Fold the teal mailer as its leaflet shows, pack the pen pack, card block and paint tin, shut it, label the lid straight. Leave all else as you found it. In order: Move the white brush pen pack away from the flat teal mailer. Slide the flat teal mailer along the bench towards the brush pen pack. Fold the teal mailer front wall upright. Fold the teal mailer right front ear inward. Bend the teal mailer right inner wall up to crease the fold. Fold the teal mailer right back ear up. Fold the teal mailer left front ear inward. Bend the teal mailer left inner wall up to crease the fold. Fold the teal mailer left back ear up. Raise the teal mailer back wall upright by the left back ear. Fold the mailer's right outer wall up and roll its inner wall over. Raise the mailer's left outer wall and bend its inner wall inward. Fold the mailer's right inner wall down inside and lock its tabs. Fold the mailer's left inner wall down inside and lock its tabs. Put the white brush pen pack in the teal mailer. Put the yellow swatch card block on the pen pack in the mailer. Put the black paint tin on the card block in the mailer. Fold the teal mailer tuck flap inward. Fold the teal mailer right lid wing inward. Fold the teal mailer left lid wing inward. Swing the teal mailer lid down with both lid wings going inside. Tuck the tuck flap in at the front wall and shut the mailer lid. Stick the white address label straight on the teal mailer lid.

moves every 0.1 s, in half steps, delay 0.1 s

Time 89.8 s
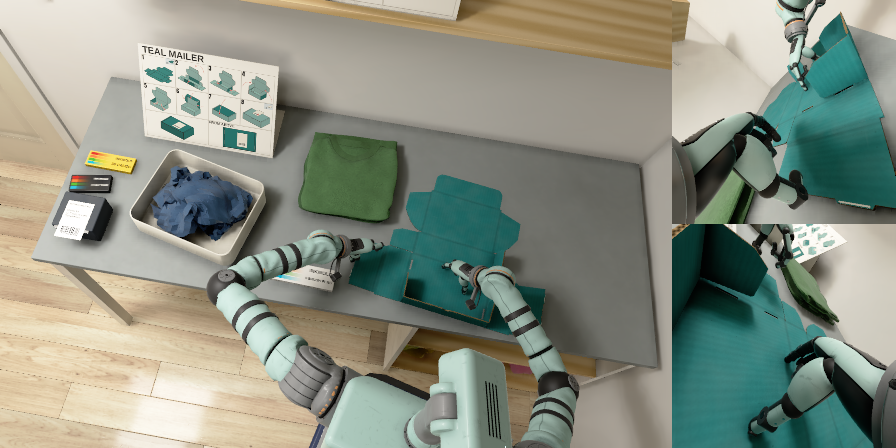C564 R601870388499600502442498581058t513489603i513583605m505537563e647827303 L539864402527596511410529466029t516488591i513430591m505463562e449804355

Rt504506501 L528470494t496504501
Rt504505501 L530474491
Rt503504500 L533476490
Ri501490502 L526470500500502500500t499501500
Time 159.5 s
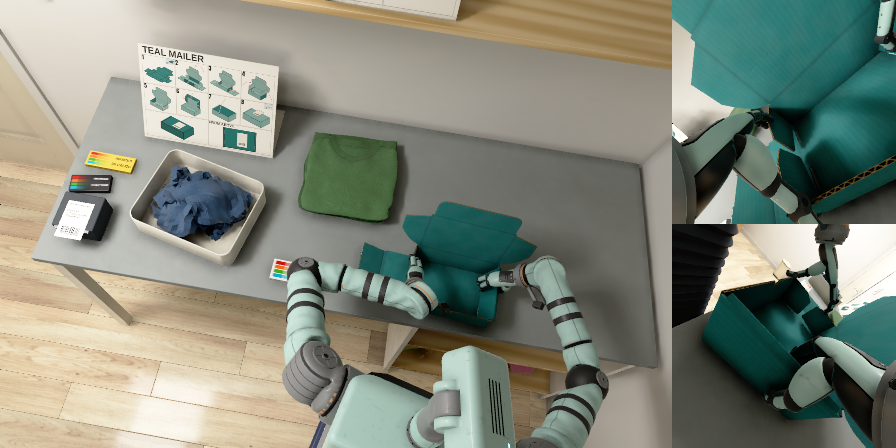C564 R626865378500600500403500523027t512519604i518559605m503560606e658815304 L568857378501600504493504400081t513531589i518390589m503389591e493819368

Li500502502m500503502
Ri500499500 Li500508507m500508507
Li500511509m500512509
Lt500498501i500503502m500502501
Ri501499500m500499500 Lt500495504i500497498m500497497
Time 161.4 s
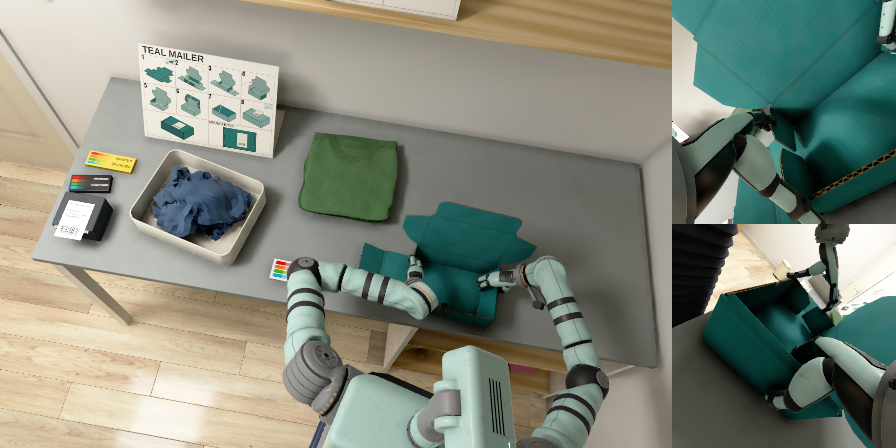C564 R626865378500600500403500523028t512519604i517560605m504560605e658815304 L568857379500600505493505400081t513527593i518396593m503394594e493819368

Rm500499500 L498502496500502500500
L496506495499502502500
Ri501499500 L495510492499500502500
L497512491
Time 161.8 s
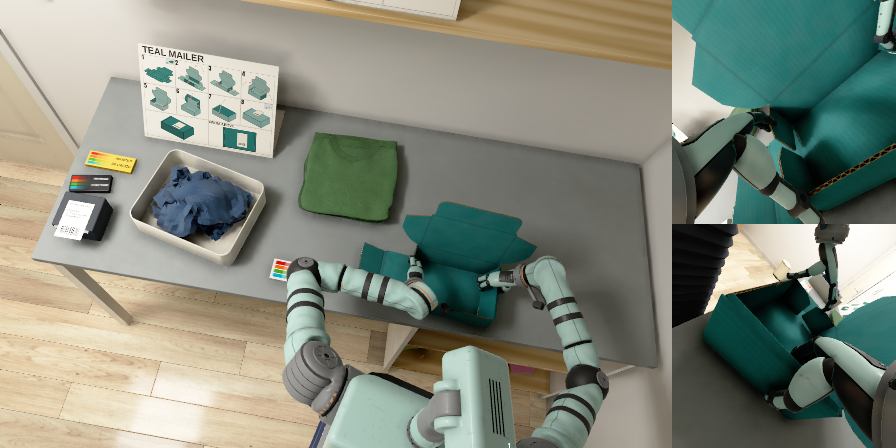C564 R626865378500600500403500523028t512519604i517560605m503560605e658815304 L568857378500600504492504400081t513526593i518396594m503395595e493819368

L497512493500500500500t500497502
Ri500499500 L497504493
hold
Li500501501
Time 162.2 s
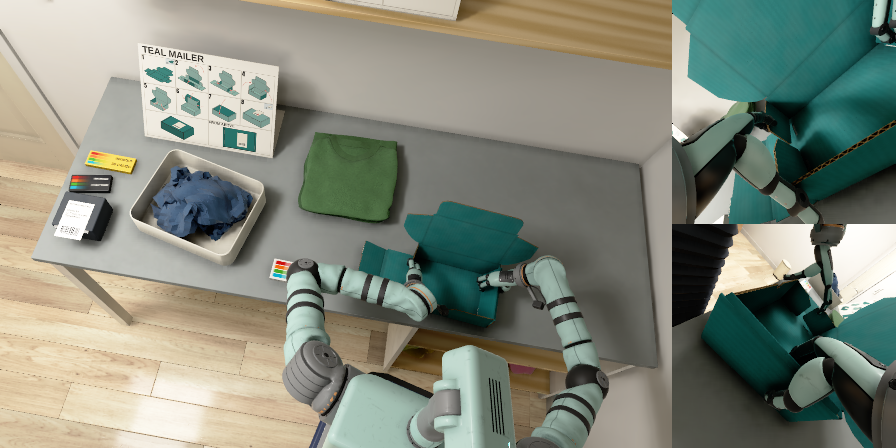C564 R626865378500600500403500523028t513519604i518559605m503559605e658815304 L568860377500600503493503400081t513524594i518396594m503395595e493820368

Lt500499501
Lm500501501
Lt500497502i500502501m500502501
Lt500496502i500503501m500503501
Rt500500501i499500500 L499496497t500495503i500504502m500503502
Lt500499501i500501501m500501501
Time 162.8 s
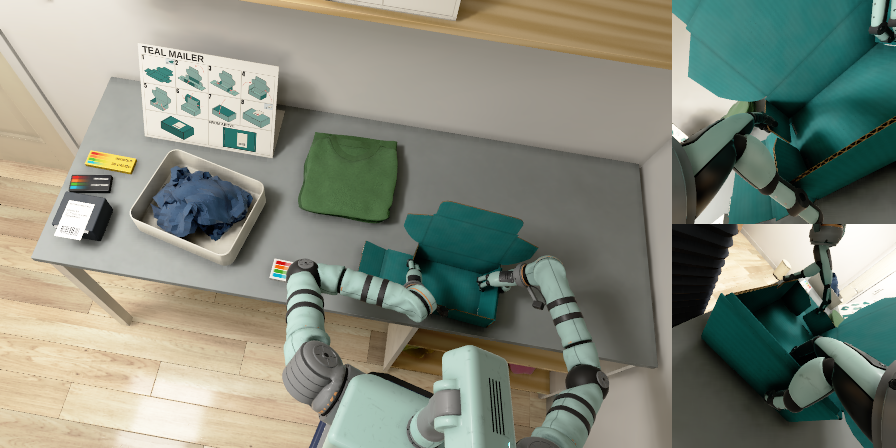C564 R626865378500600500403500523028t513519604i518559605m503559605e658815304 L567860377500600503493503400081t513521597i518399596m503397596e493820367

Rm500501500 L499496497t500501500i500499500
Rt500501500 Lt499500500i500500501m500501501
Lt500497501i500502501m500503501
Lt500502499i500499500m500501501
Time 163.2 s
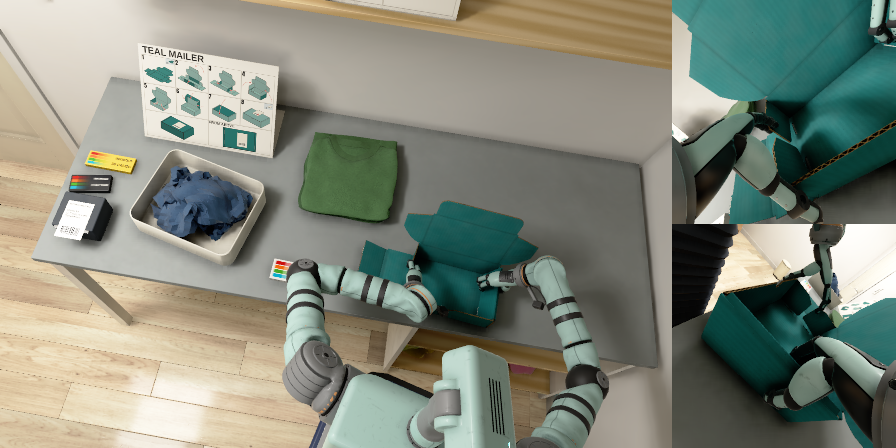C564 R626865378500600500403500523028t512519605i517560605m503560605e658815304 L567859376500600503493503400081t513520598i518400597m503398597e493820368

Rt500500499 Lt500500501m500499500
Ri501499499m500499500 Lt500496502i500502501m501500500
L500496500498502492500t500497502i500502501m501500500
L499492502498504477500t500504497i500497497m500496497
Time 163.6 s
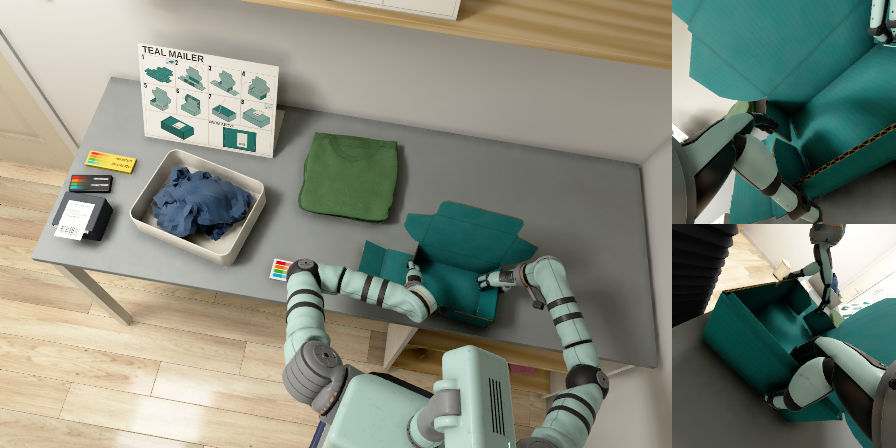C564 R626865378500600500403500523029t512519604i517560605m503560605e658815304 L568859376500600503493503400081t512519599i518400597m503399598e493820368

L498488503499504468500t499512492i500490493m500492494
Ri500501500 L499488502499504466500t500513490i500489492m500491493
Rt501505499i500499500m500498499 L501492503500506464500i500493495m500494496
Rt501509499i499496500m500497499 L501494503500506464500e447494489
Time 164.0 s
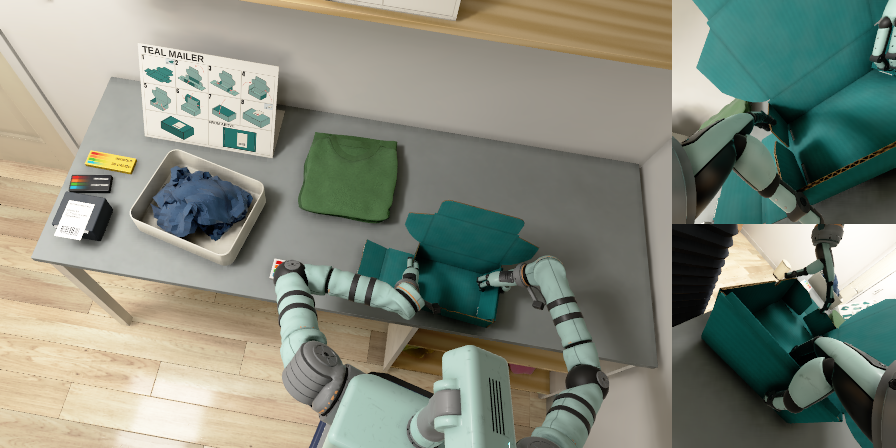C564 R626865378500600500403500523029t512518604i518560605m503560605e658815304 L568858377521598501490503401081t512527593i518393592m503392593e483820366

L501494503497504465500i500498499
L501496503497504465500i500499499
Rt500504500m500497500 L499496504500506464500
Rt500502500i500498500m500498500 L501498503500506464500
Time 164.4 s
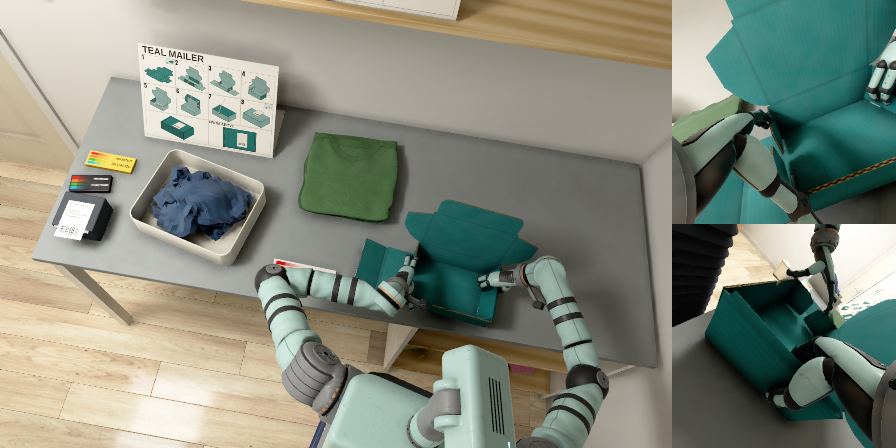C564 R626865378500600500403500523023t513522604i517558605m503558605e658815304 L570857378546589499488505401081t513531589i518389589m503389591e472819363

Rt499501500i500499500 L501498503499504473500
Rt499501500m500499500 L500498500500502486500i500500501
Rt499500500 L501498498501500496500
Ri501500500
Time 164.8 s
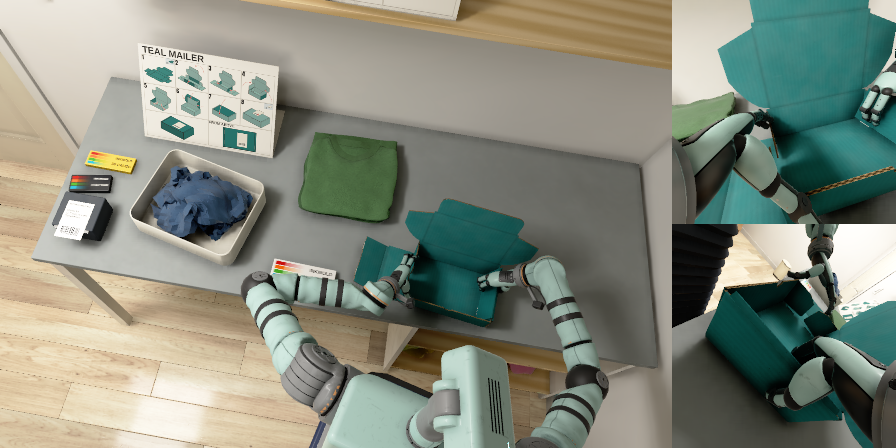C564 R626865378500600500403500523024t513521605i517558605m503558605e658815304 L570856379562578496485507401081t513531589i518389589m503389591e465821358

Li500501500
Rm500499500 L499498502499504502500
Rm501500500 L500496512498508503500
Rt500500499 L500496514499508502500
